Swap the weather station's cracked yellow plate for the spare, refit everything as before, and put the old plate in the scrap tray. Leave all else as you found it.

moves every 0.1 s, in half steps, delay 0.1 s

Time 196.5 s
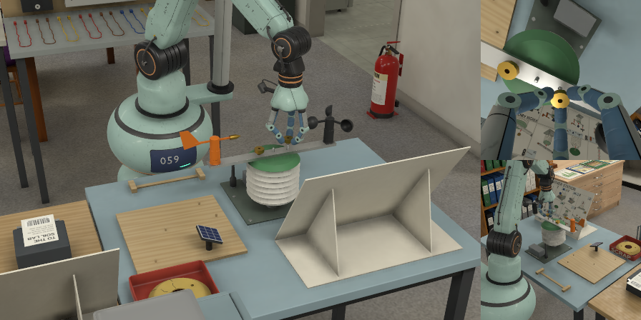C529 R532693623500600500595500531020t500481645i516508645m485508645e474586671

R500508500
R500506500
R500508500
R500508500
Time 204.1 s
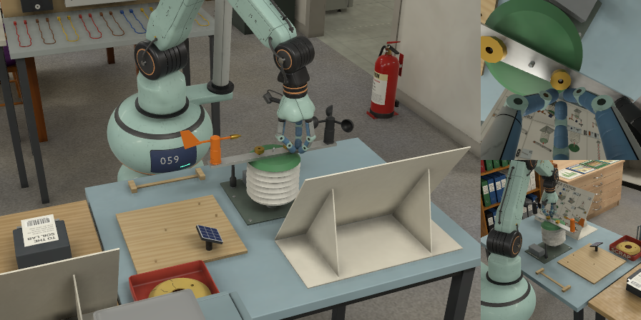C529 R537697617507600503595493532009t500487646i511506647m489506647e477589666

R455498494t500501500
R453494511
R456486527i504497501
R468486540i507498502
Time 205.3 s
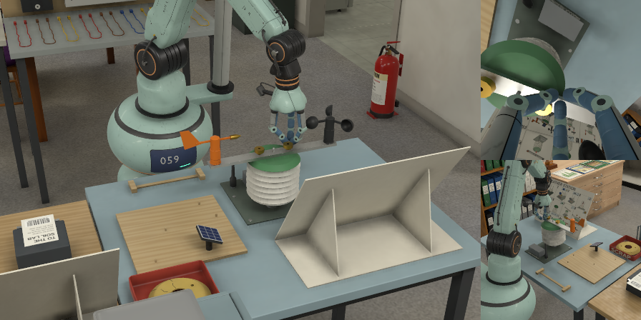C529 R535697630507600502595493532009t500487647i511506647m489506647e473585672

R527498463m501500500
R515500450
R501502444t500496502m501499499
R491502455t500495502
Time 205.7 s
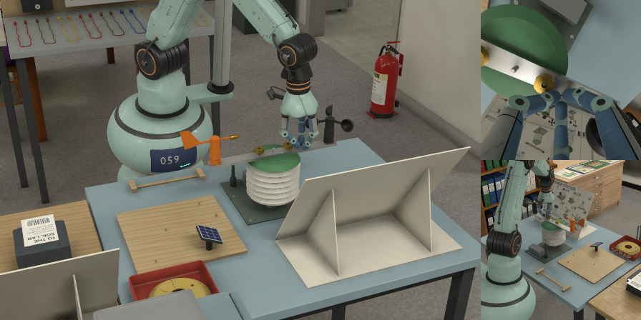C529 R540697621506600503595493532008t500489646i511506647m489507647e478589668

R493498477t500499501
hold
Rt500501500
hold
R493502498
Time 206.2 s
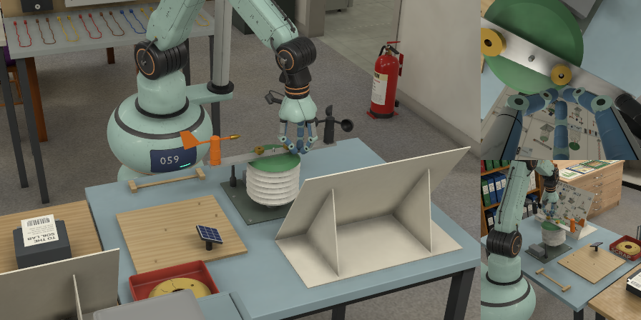C529 R539697617507600503595493532009t500487647i511506647m490506647e478590665

R473502491
R456500490
R451498497
R454494513
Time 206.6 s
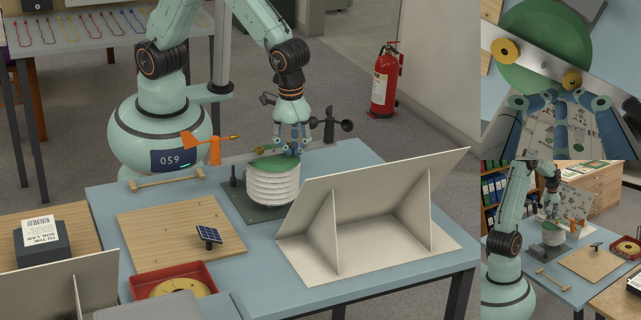C529 R534697615507600503595492532009t500487647i509509647m490506647e476589665

R458484528i505498501
R468484540i507499502
R486502546i503500501
R503518547
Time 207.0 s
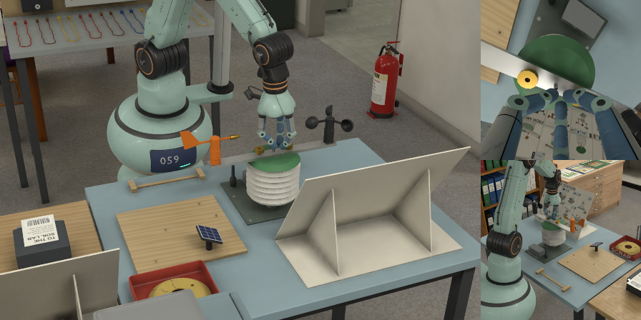C529 R525694620507600502595492532008t500487647i510507646m490506647e469584671

R522514540
R534506532
R545504519i499500500m498506503
R551504502m496508504
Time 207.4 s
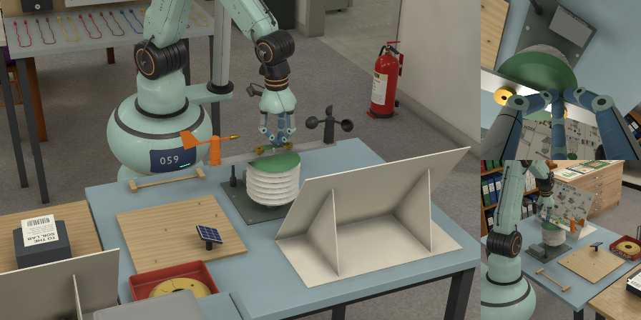C529 R528696629507600502595493532006t500487647i511506647m492500644e470583673

R548504486m495506503
R539500475m499502501
R527498463m500499500
R514500453
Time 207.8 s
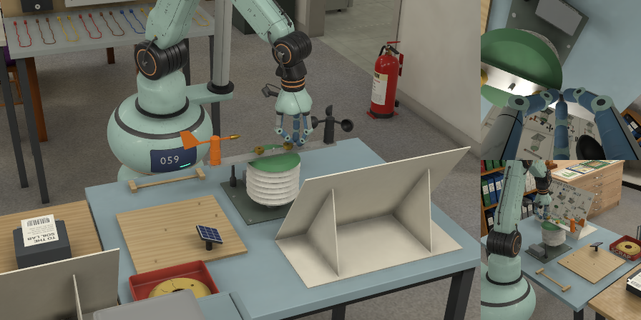C529 R538697628506600503595493532008t500490646i511506647m489508647e476587670

R496502449t500496501m501499499
R477502455t500495502
R468498468
R461498480t500499500
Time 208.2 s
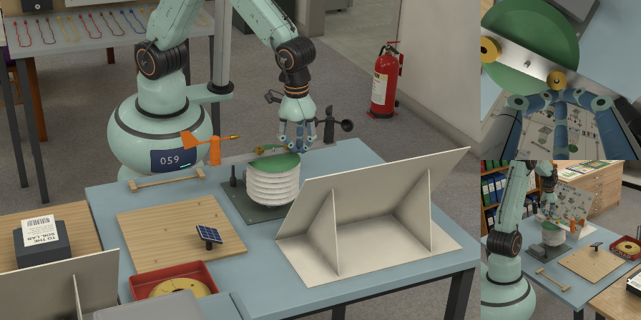C529 R537697618507600503595493532009t500487647i511506647m490506647e477590666

R455498494t500501500
R453494511i502497500
R458486528t500501500i504497501
R472486539i506498501
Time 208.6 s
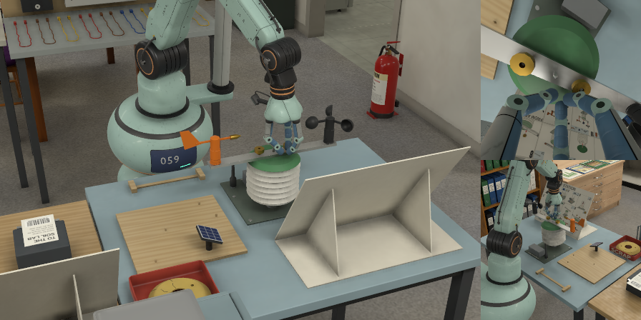C529 R528696616507600503595492532007t500487647i506508645m490506647e472587667

R486502546i502500500
R502516545
R520514540
R534506532
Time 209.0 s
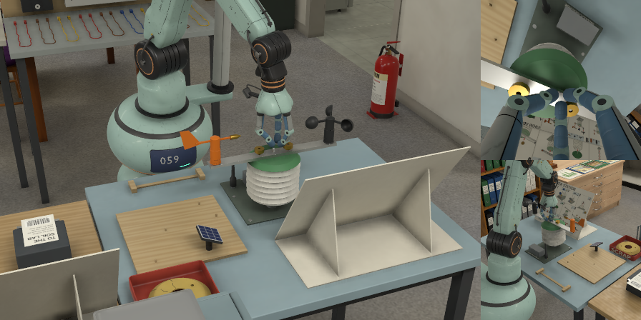C529 R525696625507600502595493532008t500488647i511506646m490505646e469583673

R545504520m498505502
R551504504m496507503
R548504486m496506503
R539500475m499502501
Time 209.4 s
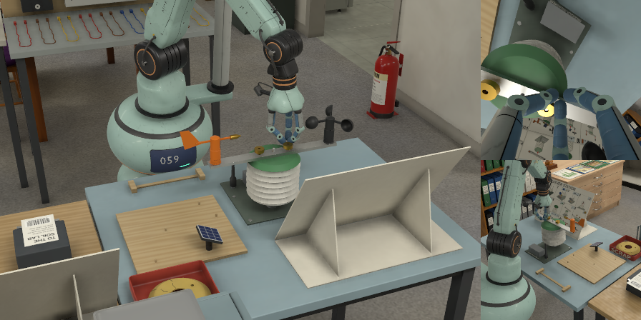C529 R533697630507600502595493532008t500488647i511506646m490505646e473585672

R529498463
R515500450m500499499
R494502448t500496501
R477502457t500495501
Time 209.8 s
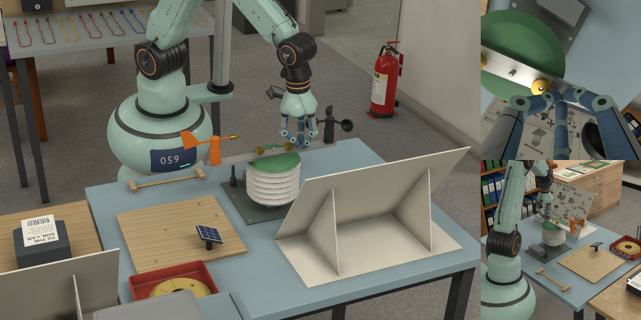C529 R540697623507600503595493532007t500491646i511506646m489507647e478589668

R468498469t500498500
R461498480
R455498494t500501500
R453494511
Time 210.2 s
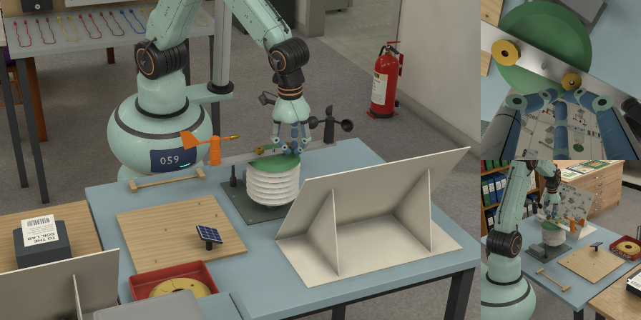C529 R534697616507600503595492532010t500487646i509509646m489507646e475589665

R458484527i504497501
R470484540i505498502
R486502546i501499501
R502518545
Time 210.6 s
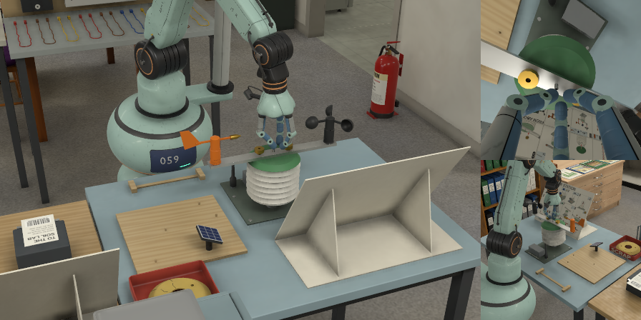C529 R525694620507600502595492532009t500487646i510507646m489507646e469584671

R522516540
R536506531m500501501
R545504520m499505503
R549504503m497507504
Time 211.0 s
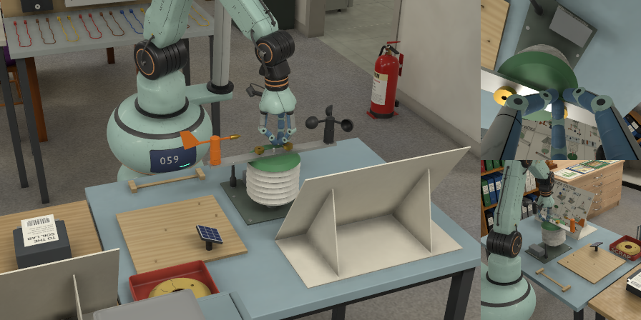C529 R528697629507600502595493532006t500487646i511506647m492500643e470583673

R548502486m497505503
R539500475m499501500
R526500461
R514500448
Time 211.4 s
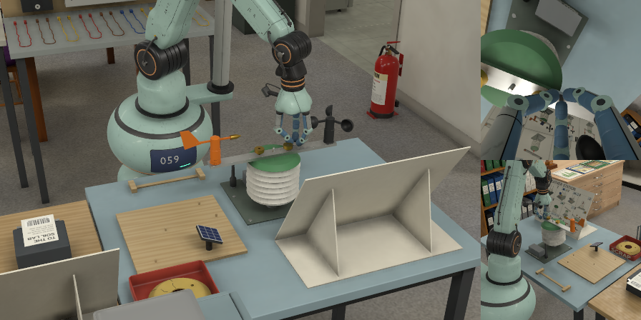C529 R538697628506600503595493532008t500490646i511506647m489507647e476587670

R501502444t500495502
R491502455t500496502
R494498479t500499501
hold
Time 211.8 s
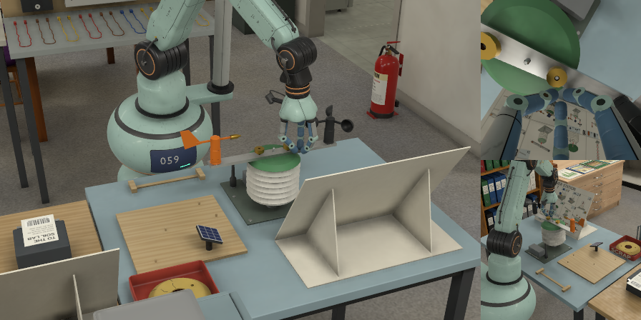C529 R539697617507600503595493532009t500487647i511506647m489506647e478590665

R500500500t500501500
hold
R500494500
R500480500
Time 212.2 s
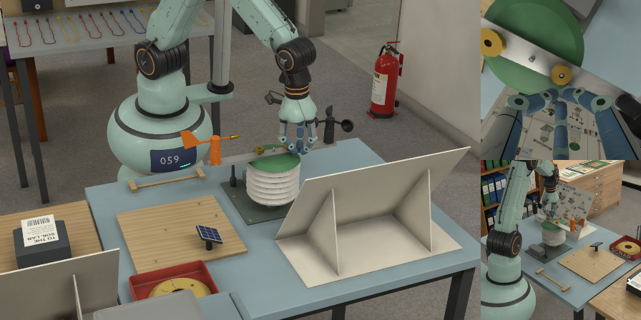C529 R538697617507600503595493532009t500487647i511506647m489506647e478590665

R493462498500506500500
R473444491501518504500
R451440483500538506500
R440458478498568509500
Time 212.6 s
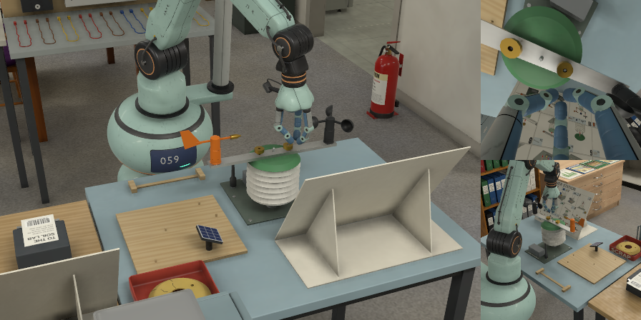C529 R535687615505600502597494522009t500488647i511506647m489506647e475588667

R435482477499588513500
R433500475497596513500
R435520477495588512500
R440542478494562508500
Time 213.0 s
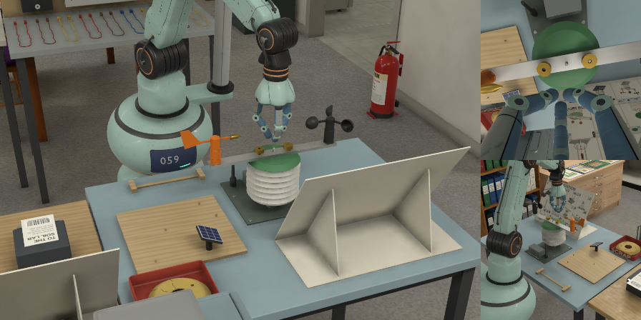C529 R520684610497600499591502458009t500488647i511506647m489506647e469585669

R453556482497536505500
R477550492499516502500
R493534498
R501516502
